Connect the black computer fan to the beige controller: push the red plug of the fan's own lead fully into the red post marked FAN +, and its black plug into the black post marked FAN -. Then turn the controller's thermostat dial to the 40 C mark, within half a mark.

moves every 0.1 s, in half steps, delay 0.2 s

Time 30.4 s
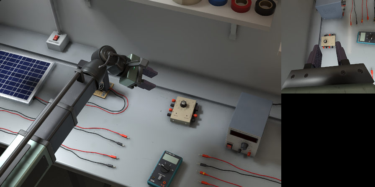C551 R507773480580560499487515402038e455744458

R522482507485490487500
R511490503492496494500
hold
hold
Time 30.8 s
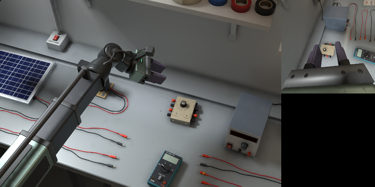C551 R514769482586550500499500400038e460744460

R500500500500500500500
hold
R500504500
R500514500e500516498
R500526500e500526498
R500536500e500536500
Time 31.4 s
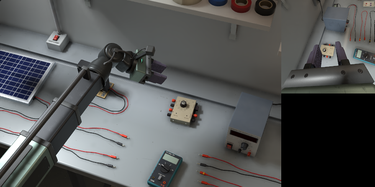C551 R514769482586550499499500400038e460744460

R500546500e500540500
R500554500e502544500
R500554500e502544500
R500552500e502542500
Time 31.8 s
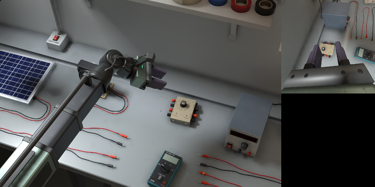C551 R514778482586551499499500400038e460751460

R500550500e500542500
R500550500e500542500
R500550500e500542500
R500550500e500542500
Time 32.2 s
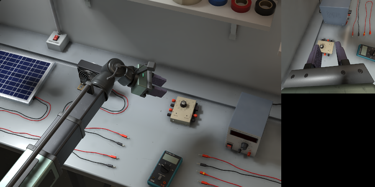C551 R514788482586552499499500400038e460762460

R500552500e500542500
R500550500e500542500
R500548500e500542498
R500550500e500542500
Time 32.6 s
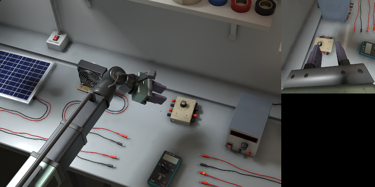C551 R514798482585552499499500400038e460772460

R500552500e500544500
R500550500e500544500
R500550500e500544498
R498550500e500542500
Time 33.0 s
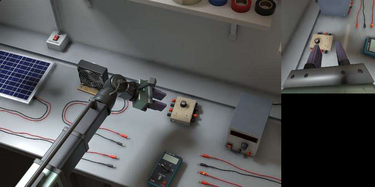C551 R514808482585552499499500400038e460782460

R500548500e500542498
R500542500e498542499
R500534500e496540499
R500522500e498524499
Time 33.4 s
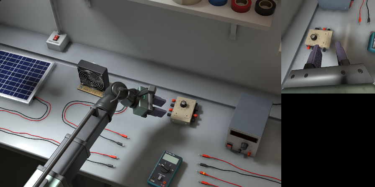C551 R514818482586551499499500400038e460792460

hold
hold
hold
hold
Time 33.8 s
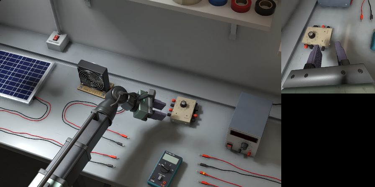C551 R514822482587550499499500400038e460797460

R509504512
R519506526499500504500
R529510542499502506500
R537510551500502508500
R544514553500502510500
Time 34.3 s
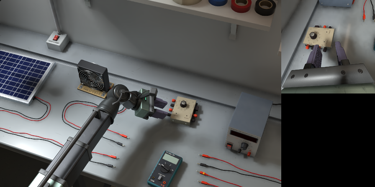C551 R516822485586551499499500400038e462797463

R547514548500502510500
R549514533500502510500
R549514517500500510500
R542510504
